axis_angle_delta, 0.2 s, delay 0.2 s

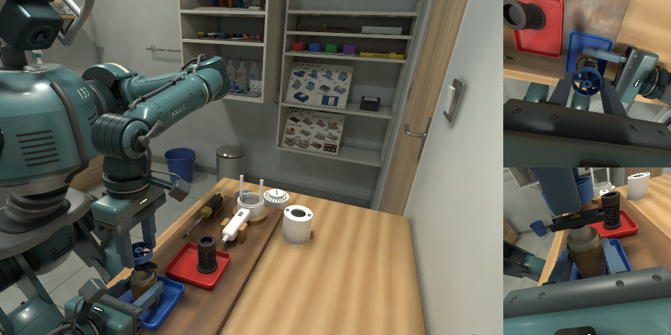R 367 -93 67, -2 98 -21, 100 2 0, 45. L 368 -94 150, -1 0 -100, 0 -100 0, 44. Base. Camera 691 -402 508, -32 84 -43, 93 37 3

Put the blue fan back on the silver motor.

right position: 0.0 0.0 -0.1; rotation: -0.24 0.95 -0.21 0.2; gripper: 3.3
left position: 0.0 0.1 -0.2; gripper: 3.2
base: 0.0 0.0 0.0
